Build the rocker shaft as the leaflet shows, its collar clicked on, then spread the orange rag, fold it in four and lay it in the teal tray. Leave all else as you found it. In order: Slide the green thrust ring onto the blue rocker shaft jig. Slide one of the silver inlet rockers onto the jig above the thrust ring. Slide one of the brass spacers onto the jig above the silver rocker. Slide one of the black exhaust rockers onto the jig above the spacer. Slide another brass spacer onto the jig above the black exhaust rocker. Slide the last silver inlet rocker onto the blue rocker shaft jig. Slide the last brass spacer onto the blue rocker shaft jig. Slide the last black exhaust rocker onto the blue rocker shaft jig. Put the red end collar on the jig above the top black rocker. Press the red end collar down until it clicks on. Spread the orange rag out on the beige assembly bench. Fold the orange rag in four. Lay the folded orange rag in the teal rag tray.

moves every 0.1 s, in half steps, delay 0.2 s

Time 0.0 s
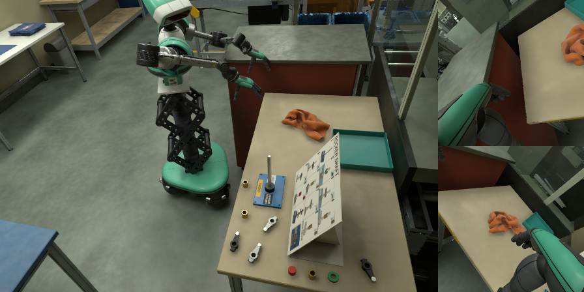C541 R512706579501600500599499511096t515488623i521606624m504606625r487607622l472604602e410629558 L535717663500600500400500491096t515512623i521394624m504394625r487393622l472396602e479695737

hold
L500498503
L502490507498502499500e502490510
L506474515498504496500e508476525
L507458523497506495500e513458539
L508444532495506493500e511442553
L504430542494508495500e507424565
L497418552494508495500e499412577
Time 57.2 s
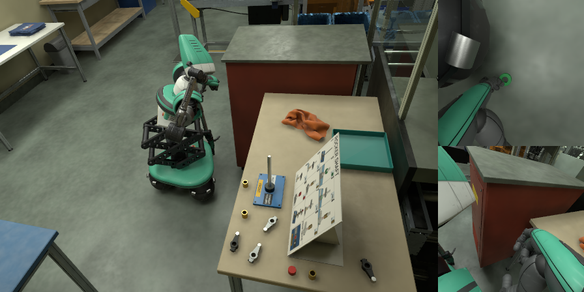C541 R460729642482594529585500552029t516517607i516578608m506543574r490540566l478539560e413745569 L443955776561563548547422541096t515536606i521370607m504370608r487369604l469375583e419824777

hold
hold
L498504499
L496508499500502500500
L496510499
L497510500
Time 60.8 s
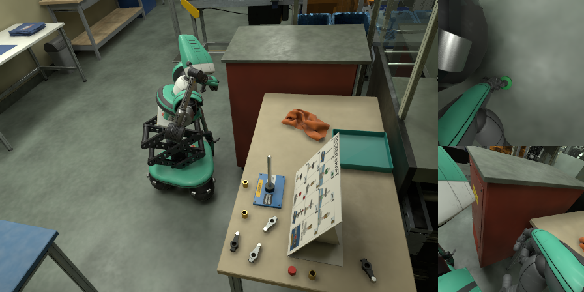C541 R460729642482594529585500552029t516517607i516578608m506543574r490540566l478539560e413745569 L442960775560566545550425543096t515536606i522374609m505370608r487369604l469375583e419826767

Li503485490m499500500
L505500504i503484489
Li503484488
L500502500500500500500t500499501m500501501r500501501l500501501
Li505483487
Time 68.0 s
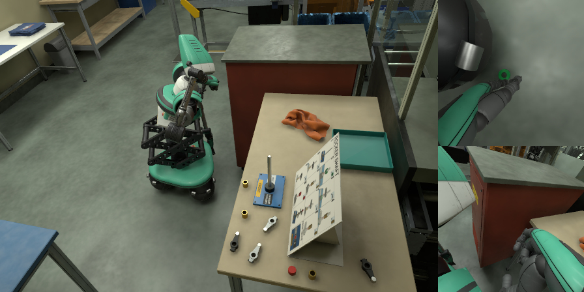C541 R460728642482594529585500552029t516517607i516578608m506543574r490540566l478539560e413745569 L442952775561567543552425542034t568412586i532370610m505356612r478365607l453383591e419821783

Ll500503502
hold
Li501492492m500499499r500501501l501500500
Li501493493m500501500r500502502l500501500
Lt498498500i500495495m500502501r500503502l500502501
Lt495496499i500498498m500504503r500504502l501503502
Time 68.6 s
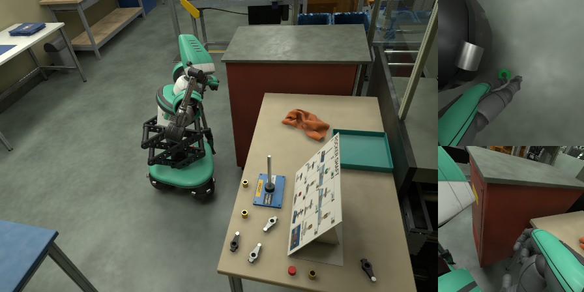C541 R460728642482594529585500552029t516517607i516578608m506543574r490540566l478539560e413745569 L442952775561567543552425542034t568412586i533366607m505360615r479369610l454388595e419821783

Lt494496498m500505504r500503502l501503503
Lt497498499m500505503r501505503l501504503
Lt505504501i500502501m500496497r500496497l499498499
Lt506504502
hold
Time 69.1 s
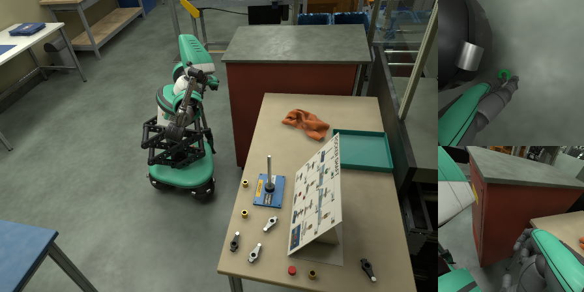C541 R460728642482594529585500552029t516517607i516578608m506543574r490540566l478539560e413745569 L442952775561567543552425542027t563408585i533365606m505366619r480375614l455393598e419821783

Li500499498l500499499
Li500498498
Li500495495m500508505r501507505l501504503
Li500501500l502506504
Li501491492m500501501r500502502l500500499
Lt499500500i501492492m500503502r500502502l500501500
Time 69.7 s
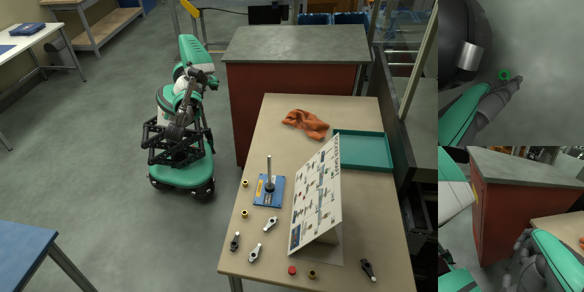C541 R460728642482594529585500552029t516517607i516578608m506543574r490540566l478539560e413745569 L442952775561567543552425542029t569412587i532370610m505365618r480373612l455391597e419821783

Lt498499500i501494494m500505503r500504502l501502502
Lt497498499i500501500m500506504r501505503l501504503
Lt496497499i500502502m500504502
Lt496497499i500503502m500504502r500504502l500502501
Lt496497499i500503502l500502501
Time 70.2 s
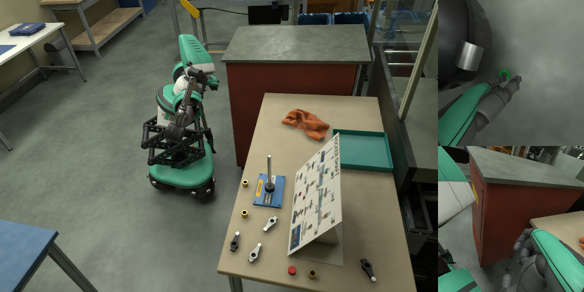C541 R460728642482594529585500552029t516517607i516578608m506543574r490540566l478539560e413745569 L442952775561567543552425542027t566411586i533365605m505371622r480378616l456396600e419821783

Lt497498499i500503502m500504502r500503501l501502501
Lt506504501i499509507m500494497r500495497l500499499
hold
Li499506504l499498499
hold
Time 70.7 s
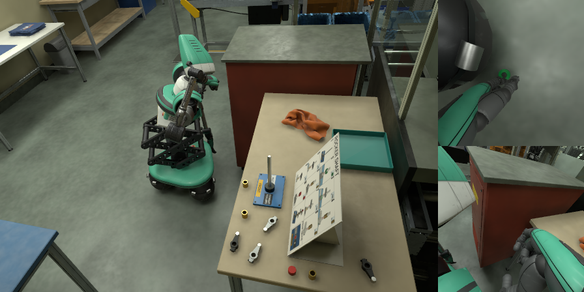C541 R460728642482594529585500552029t516517607i516578608m506543574r490540566l478539560e413745569 L442952775561567543552425542022t566410586i532373612m505372622r480379616l456397600e419821783

hold
Li499508504m500509504r501511505l502508504
Li498510505m500510505l502509504
Li499504502m500504502r500503502l501503501
Lt499500500i499500500m500501500r500502501l500501500
Lt498499500i500501500m500502500r500504502l501502501
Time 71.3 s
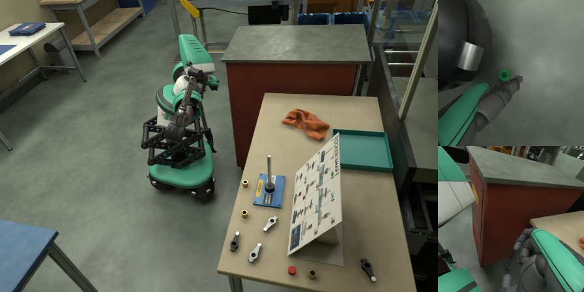C541 R460728642482594529585500552029t516517607i516578608m506543574r490540566l478539560e413745569 L442952775561567543552425542016t569412586i530385618m505377625r481386619l458403603e419821783

Lt496498499i500504501m500504502r501507502l501504502
Lt495497499i500503501m500505502
Lt502501501i500502501m500502501r500499499l499500500
Ll500499499
hold
Lr500499500
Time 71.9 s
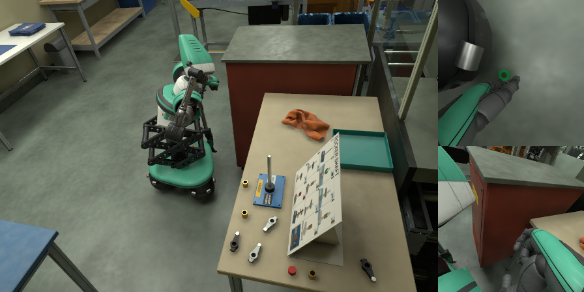C541 R460728642482594529585500552029t516517607i516578608m506543574r490540566l478539560e413745569 L442952775561567543552425542010t565410586i530388619m505381626r482391621l458406604e419821783

B497499500
B487497500
B475494500
B469492500
B475493500
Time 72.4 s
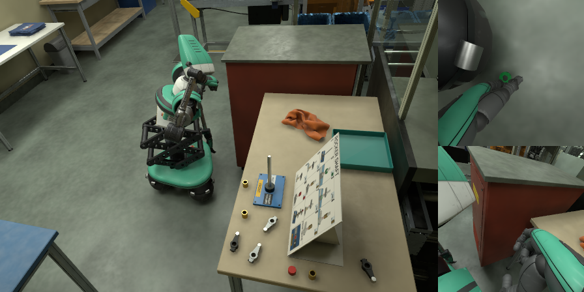C541 R458729642482594528585501552029t516517607i516578608m506543574r490540566l478539560e411745569 L438953774560567543552426542012t569412587i530388619m505381626r481388620l458405603e417821782

hold
hold
hold
hold
hold
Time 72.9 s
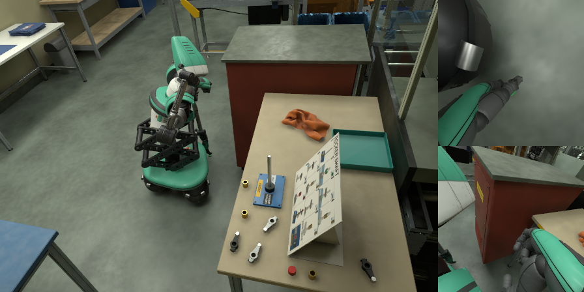C541 R450729638482594528585500552029t516517607i516578608m506543574r490540566l478539560e402745565 L431952771561567543552426542012t569412587i530388619m505381626r481388620l458405603e408821779

hold
hold
hold
hold
L511508496499498492500
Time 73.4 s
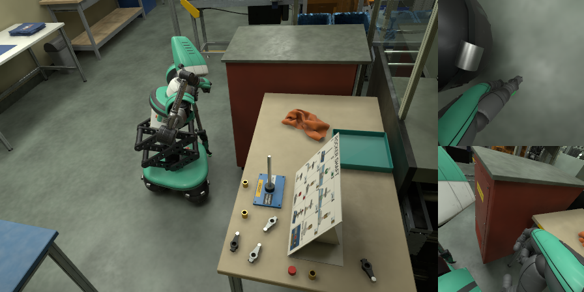C541 R449729638482594529585500552029t516517607i516578608m506543574r490540566l478539560e402745565 L431952771561567543552425542012t569412587i530388619m505381626r481388620l458405603e408821779

L519518492497496485500
L518520491497496487500
L509516495499496492500
L505514497
L501514498
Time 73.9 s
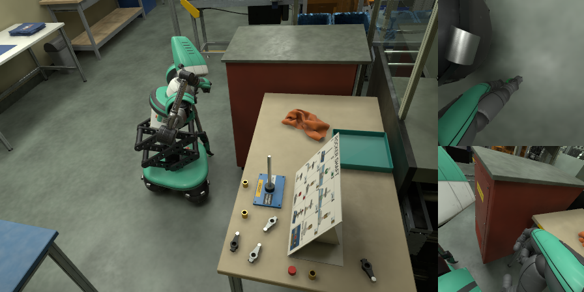C541 R449728638482594529585500552029t516517607i516578608m506543574r490540566l478539560e402745565 L434955769565562544544422544012t569412587i530388619m505381626r481388620l458405603e406824773

L502512501
L499512502
L497510500
L497506500
L499504502
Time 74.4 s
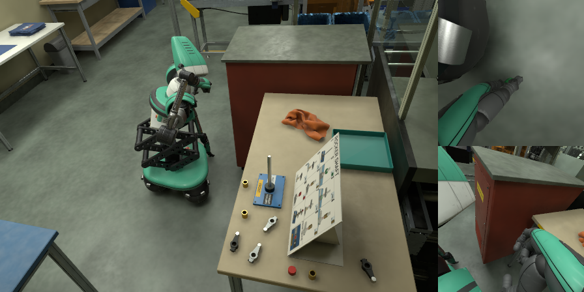C541 R449728638482594529585500552029t516517607i516578608m506543574r490540566l478539560e402745565 L435959769565561544543422545012t569412587i530388619m505381626r481388620l458405603e406826764

L499502502
L498502499
hold
hold
hold
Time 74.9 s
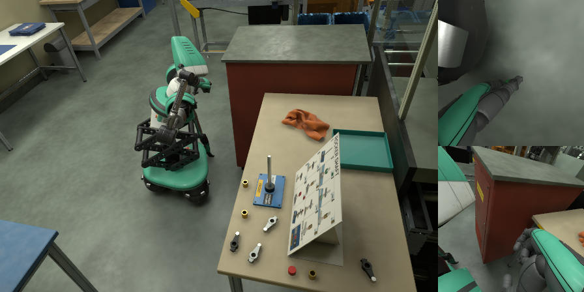C541 R449728638482594529585500552029t516517607i516578608m506543574r490540566l478539560e402745565 L434960769565561544543422545012t569412587i530388619m505381626r481388620l458405603e407827760

hold
L499500502
hold
L499502502
hold
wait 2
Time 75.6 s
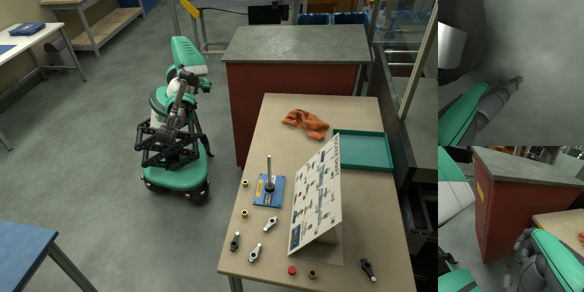C541 R449728638482594529585500552029t516517607i516578608m506543574r490540566l478539560e402745565 L434960770565561544543422545012t569412587i530388619m505381626r481388620l458405603e407827758

L500502500
Le505502475
Le504502473
Le499500504
hold
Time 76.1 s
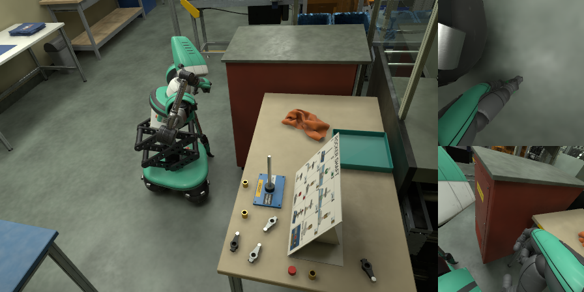C541 R449728638482594529585500552029t516517607i516578608m506543574r490540566l478539560e402745565 L434961770565562544543422545012t569412587i530388619m505382626r481388620l458405603e407828755

Lm500498499
hold
L502498501m501497499
Lm501497499
Lm500499500
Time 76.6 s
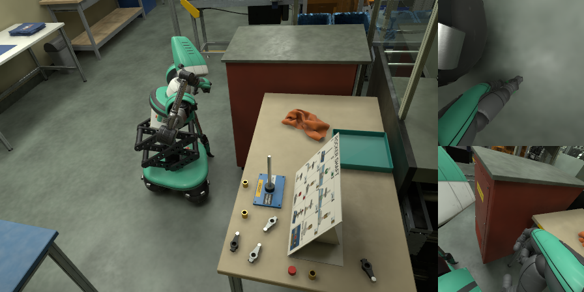C541 R449728638482594529585500552029t516517607i516578608m506543574r490540566l478539560e402745565 L434961770565562544543422545012t569412587i530388619m505382626r481388620l458405603e407828756

Lt507511505i499497499m500498499
Lt509545522i496491495m500494495r501496498l500497500
Lt489581530i493489493m499490488r503491494l504491497
Lt452599518i493487491m499490487r505485488l507482491
Lt442577500i498490493m499493490r505488490l508480487
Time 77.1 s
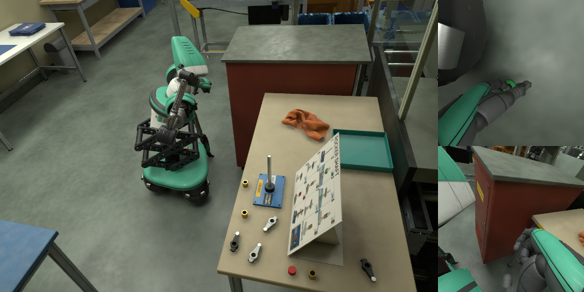C541 R449728638482594529585500552029t516517607i516578608m506543574r490540566l478539560e402745565 L434961770565561544543422545062t575456610i526380615m505378621r483384618l459400603e407828756

Lt460541490i498494495r503495494l507485488
Lt482518489i497497497m502498496r501495495l505491491
Lt495507494i496498498m502497495l502493493
Lt499503495i496499498m502497495
Lt498501497i496499499e500500497
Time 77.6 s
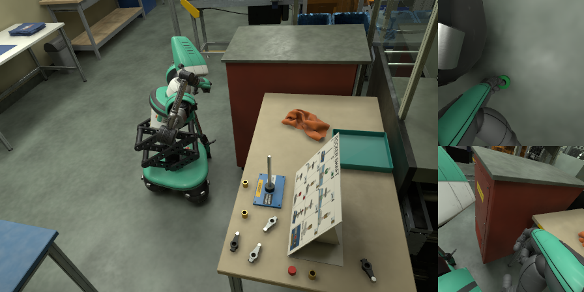C541 R449728638482594529585500552029t516517607i516578608m506543574r490540566l478539560e402745565 L434961770565561544543422545096t517535610i523370607m503371610r487371606l469378587e407828756

L500498500i496500500m503499498
L500498500498500499500i495501501
L502496501m504500500
L500494500i495502501
L500494500m505500500
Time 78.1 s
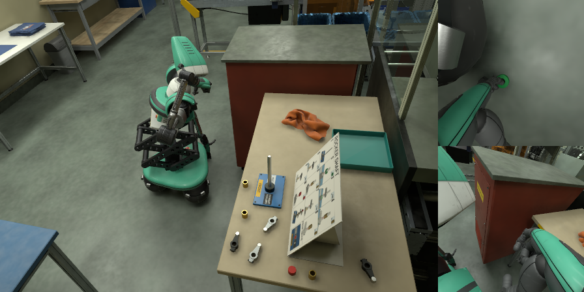C541 R449728638482594529585500552029t516517607i516578608m506543574r490540566l478539560e402745565 L434960770566561544543422545096t515536606i522368605m502369606r487369605l470376585e407828757

L500494500i495503501m505500500
L502492501i495503502m505500501
L500488500m506500501
L501488498i494502502
L500488500i494502501
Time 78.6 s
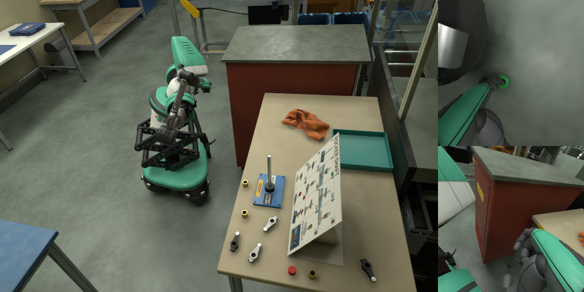C541 R449728638482594529585500552029t516517607i516578608m506543574r490540566l478539560e402745565 L434959770566561544543422545096t515536606i522370606m502370608r487369605l470376585e406827763

L502486501m507499500
L500484500
L500484500
L500484500i493502500m507499499
L500484500
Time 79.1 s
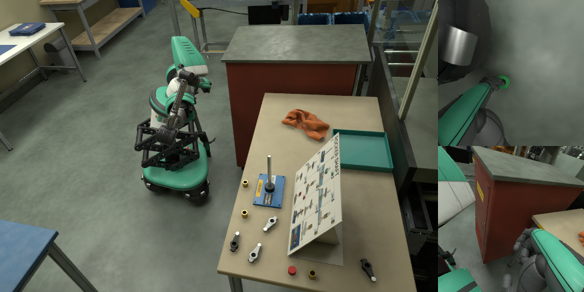C541 R449728638482594529585500552029t516517607i516578608m506543574r490540566l478539560e402745565 L434955770566561544543422545096t515536606i522370607m503370609r487369605l470376584e405824772

L500484500m508499499
L499484502
L500486500i492502501
Lm508499499
Lm509499499
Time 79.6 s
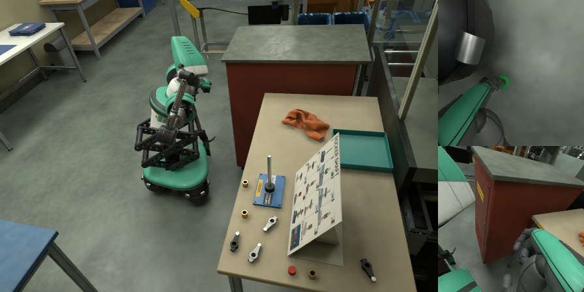C541 R449728638482594529585500552029t516517607i516578608m506543574r490540566l478539560e402745565 L434951770566561544543422545096t515536606i522371607m503370608r487369605l470376584e404821778

hold
hold
Li491502500
Lm509499499
L502498501
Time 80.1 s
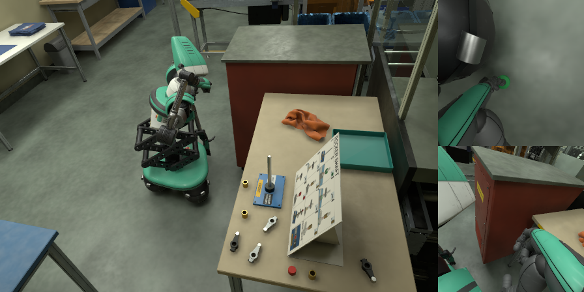C541 R449728638482594529585500552029t516517607i516578608m506543574r490540566l478539560e402745565 L434950770566561544543422545096t515536606i522370607m503370608r487369605l470376584e404821779

L503494505501500498500
L510486513501500496500m510499499
L516476521501500493500i490502500
L523464529502500488500
L528452538503500484500
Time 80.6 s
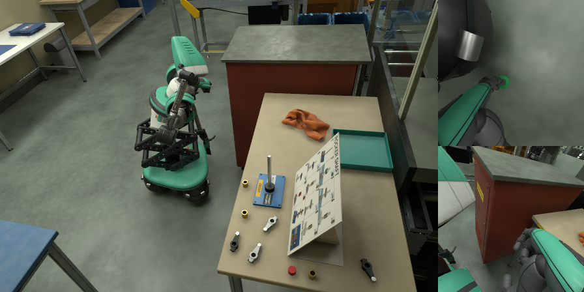C541 R449728638482594529585500552029t516517607i516578608m506543574r490540566l478539560e402745565 L435948772567560544541421545096t515536606i522370607m503369608r487369605l470376584e404820781

L530440545505500481500
L531432551508500478500
L529430550510498475500i489502500m511500499
L529428547514498473500i489502501
L526426544515498471500m511500500
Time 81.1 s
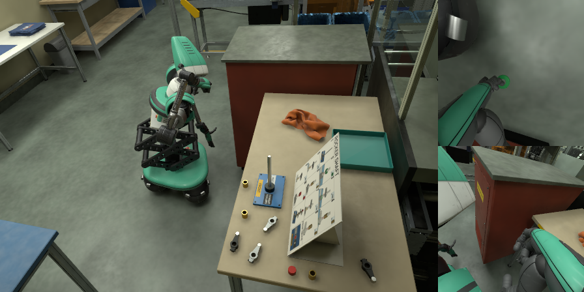C541 R449728638482594529585500552029t516517607i516578608m506543574r490540566l478539560e402745565 L443933783575547547528413542096t515536606i522370607m503369608r487369605l470376584e401812793

L523424542515498471500i488502501e490466531
L521426540517498470500
L522426536518500468500
L519426534518498468500m512500499
L518424532516498467500i488503499
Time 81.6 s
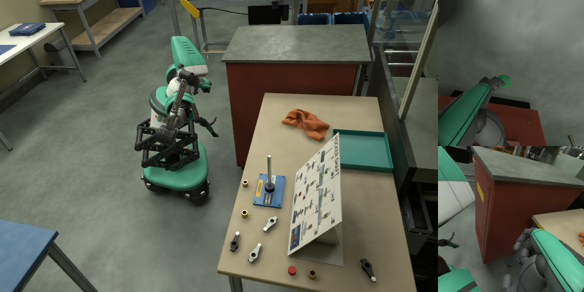C541 R449728638482594529585500552029t516517607i516578608m506543574r490540566l478539560e402745565 L451913794582520553504405530096t515536606i522370608m503369608r487369605l470376584e397803802

L516424531516498467500
L514424530516498467500i487503499
L514424527516498467500
L513426526516498467500m513500499
L511426524516498467500
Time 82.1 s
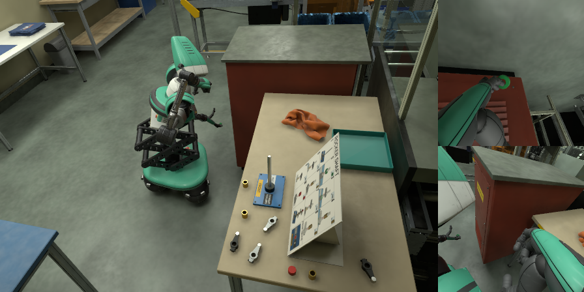C541 R449728638482594529585500552029t516517607i516578608m506543574r490540566l478539560e402745565 L455892803582488555476404516096t515536606i522370607m503370608r487369605l470376584e394797807

L511424524515498469500
L510424523514498467500i486502500
L510424523512498469500m513500500
L511426522512498469500
L511426524511498470500e507482511
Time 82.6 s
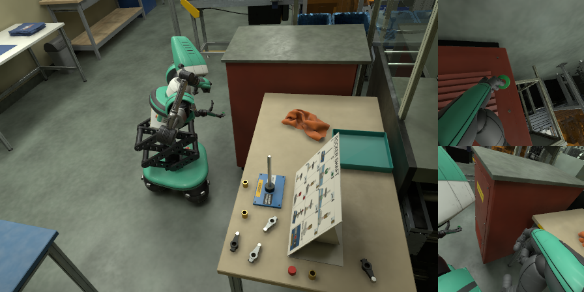C541 R449728638482594529585500552029t516517607i516578608m506543574r490540566l478539560e402745565 L458871809574459554449414504096t515536606i522370607m503369608r487369605l470376584e393792810

L510426523510498472500m514501499e508480512
L511426524510498472500i485503499
L513426526509498474500
L514426527507498475500
L514426527509498476500
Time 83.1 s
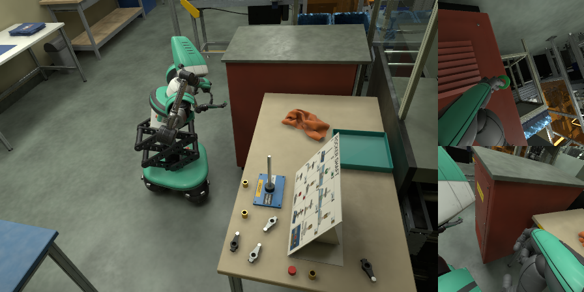C541 R449728638482594529585500552029t516517607i516578608m506543574r490540566l478539560e402745565 L461850815559437551429430496096t515536606i522370607m503370608r487369605l470376584e394786813

L515426525508496478500
L517424527506496479500m515501500
L519424528505498481500i484503499
L520424529504498483500
L520422529504498483500i484502499
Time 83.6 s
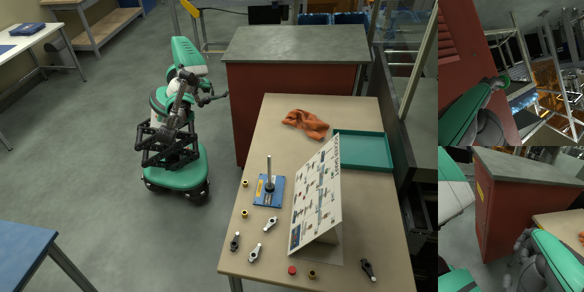C541 R449728638482594529585500552029t516517607i516578608m506543574r490540566l478539560e402745565 L464830823544424548417446491096t515536606i522371607m503370608r487369605l470376584e394778816

L521420528503498484500
L520420526503498487500
L520420526503496487500i483502499
L520418526503496487500m516501499
L521416528502498488500
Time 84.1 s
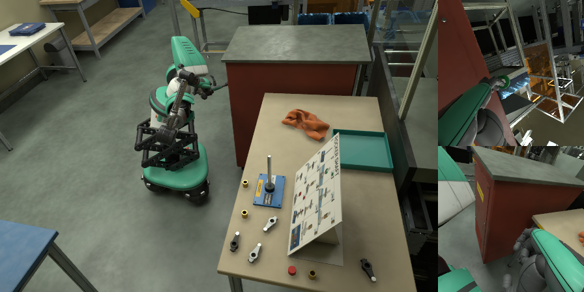C541 R449728638482594529585500552029t516517607i516578608m506543574r490540566l478539560e402745565 L469809830532418547410458488096t515536606i522370607m503370608r487369605l470376584e395766819

L519416528501498493500
L517414527501496493500
L515414523501496493500
L514412521499498492500e488442493
L512410523498498493500i482503499e483438489
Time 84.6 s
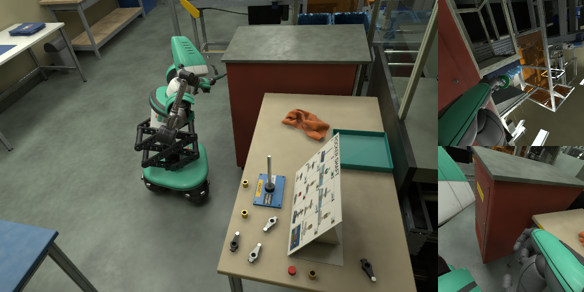C541 R449728638482594529585500552029t516517607i516578608m506543574r490540566l478539560e402745565 L474787837523415547407466484096t515536606i522370607m503369608r487369605l470376584e395751820

L510408523498496496500m517502500e481436485
L506408521497496497500i482504499
L502406520497498497500
L501406518497498497500
L497404516496498499500i482503498
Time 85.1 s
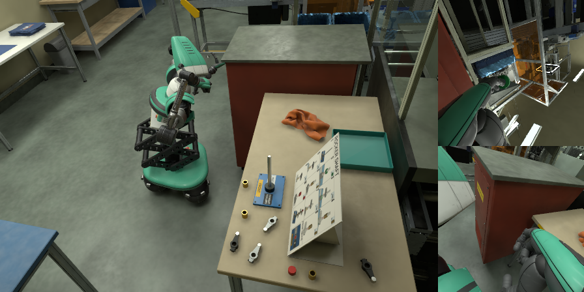C541 R449728638482594529585500552029t516517607i516578608m506543574r490540566l478539560e402745565 L477763843519415549406469482096t515536606i522371607m503370608r487369605l470376584e391734816

L493404515496500499500
L489404514493500499500i481503498
L484404513493500499500
L481404510494502501500m518502498e447452444
L477406507494504501500e428480449
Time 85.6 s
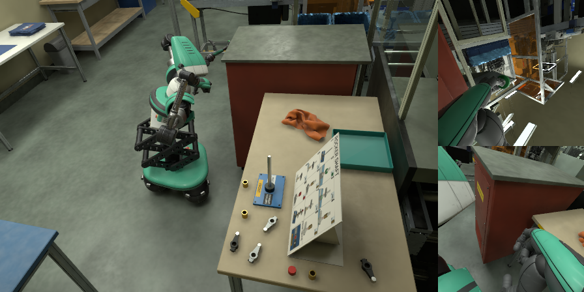C541 R449728638482594529585500552029t516517607i516578608m506543574r490540566l478539560e402745565 L475738848518417553406469483096t515536606i522371607m503370609r487369605l470376584e383717806

L472408506492504501500e413508455
L469412503492506501500i481503499m518501499e413522461
L470422502493506499500e427528466
L474438500496506499500e444530477
L480456499498506499500e460530486
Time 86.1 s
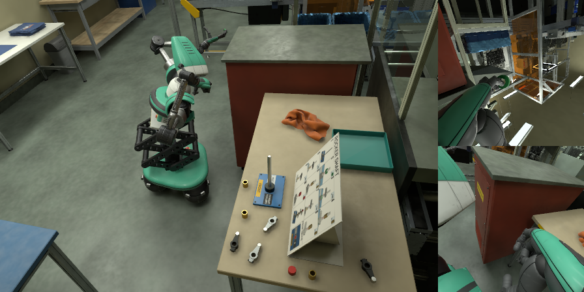C541 R449728638482594529585500552029t516517607i516578608m506543574r490540566l478539560e402745565 L469714849520421557406468489096t515536606i522370607m503370608r487369605l470376584e364713794

L486470499i480503499m519502499e472524493
L492484501500502500500e486518499
L497492500i480504499m519502500
hold
hold
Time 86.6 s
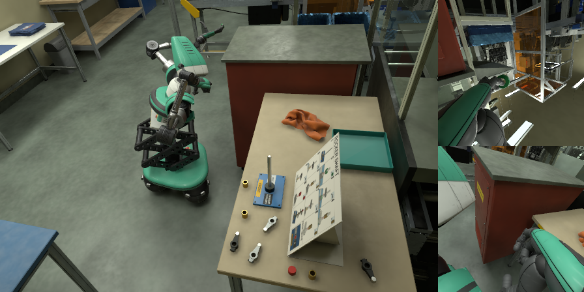C541 R449728638482594529585500552029t516517607i516578608m506543574r490540566l478539560e402745565 L465706849522422558406468493096t515536606i522369607m503370608r487369605l470376584e354719790

Li480504498
R497494500 L497492500
R496482499e497484497 L494480501500500497500e491498511
R494466498500500497500e490466497 L493464499i479503498e485490521
R493452499e487450494 L491452498500500497500m519502498e484474526
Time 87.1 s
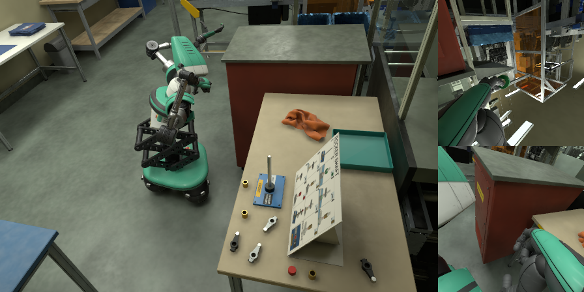C541 R449728638482594529585500552029t516517607i516578608m506543574r490540566l478539560e403745565 L465705849522421558406468492096t515536606i522370607m504370609r487369605l470376584e353720790

R494446501e495444493 L493446499e488464524
R499446502e497442495 L497446500i479504498m520502498e491458521
R500450500e494444495 L502450501e494458521
R500456500e485448496 L502456501e496458520
R500456500e484448497 L501458498e496458520
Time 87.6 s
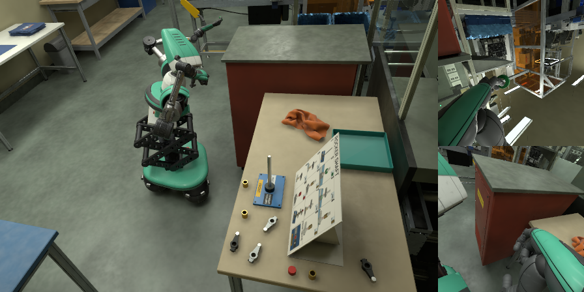C541 R448714638483594529585499552029t516517607i516578608m506543574r490540566l478539560e401732564 L463691849520421558405470492096t515536606i522370607m504370608r487369605l470376584e350713795

R500458500e484448497 L501458498m520502499e496458517
R500460500e481450498 L500462500i478505499e496460517
R502462501e481450498 L500462500e497460516
R502462501e484450497 L503462500e499460517
R503460500e487450497 L503460500e500460516
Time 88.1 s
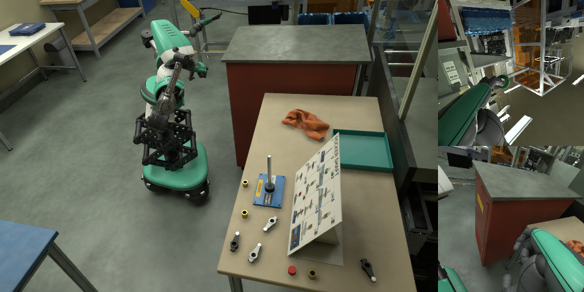C541 R448703638483594529585499553029t516517607i516578608m506543574r490540566l478539560e398718563 L463680849521421558405470492096t515536606i522370607m504370608r487369605l470376584e349702800

R503460500e488450498 L503462500e499460514
R503462500e490450497 L503464500e500460513
R503462500e488450498 L504464501m521501499e500460513
R504468501e483450499 L504470501500500503500e501462514
R504480501500500503500e474452500 L504482501e503466513
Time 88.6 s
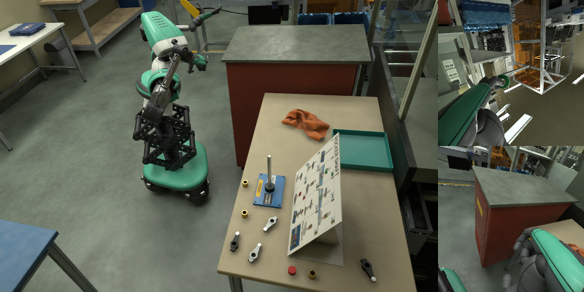C541 R448693638483594528585499553029t516517607i516578608m506543574r490540566l478539560e395705562 L464670849521421558405470492096t515536606i522370607m504370608r487369605l470376584e349691804

R503494500e480470499 L504496501e502480507
hold
R503500500
hold
Lm521502498
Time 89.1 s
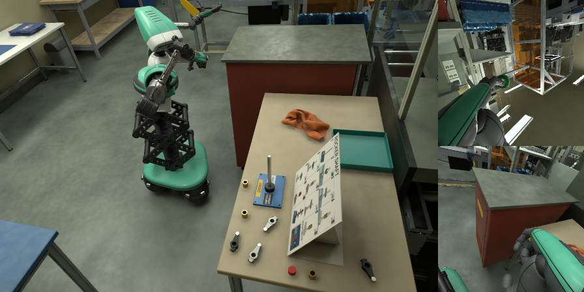C541 R449690638482594529585500553029t516517607i516578608m506543574r490540566l478539560e391696562 L465667849522421558405468492096t515536606i522370607m504369609r487369605l470376584e350685807

hold
R497498500
hold
hold
B500499500
Li478505499 B500496500
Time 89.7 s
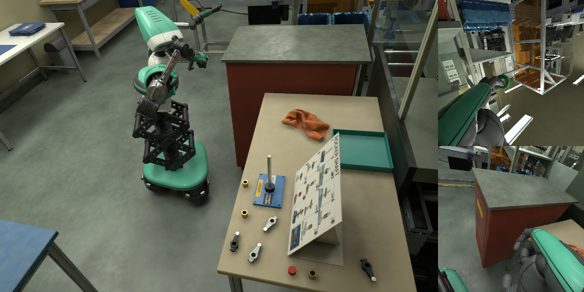C541 R449690638482594529585500553029t516517607i516578608m506543574r490540566l478539560e391696562 L465667849522421558405468492096t515536606i522370607m504370608r487369605l470376584e349685807

B500491500
B501486500
B501482500
B501478500
B501474500
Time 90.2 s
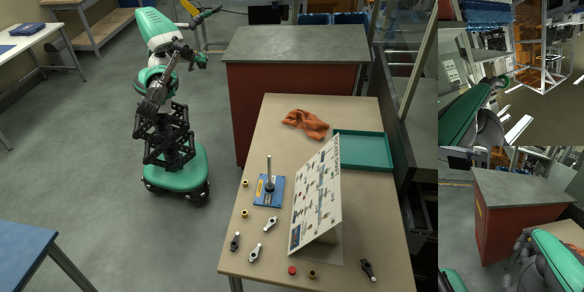C541 R450690634482594528585500553029t516517607i516578608m506543574r490540566l478539560e392696559 L466667845521421558405469492096t515536606i522370607m504370608r487369605l470376584e350685803

B501471499
B501467499
B501462500
B502458500
B502455499
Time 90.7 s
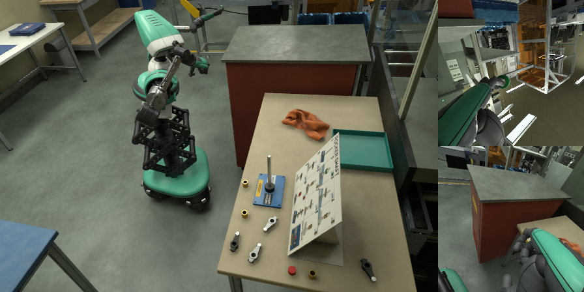C541 R452690619482594528585500552029t516517607i516578608m506543574r490540566l478539560e394696545 L468667830522421558405469493096t515536606i522370607m504370608r487369605l470376584e352685789

B502452499
Lm522501498 B502449500
B502446500
B502444499
Li478506499 B502441499
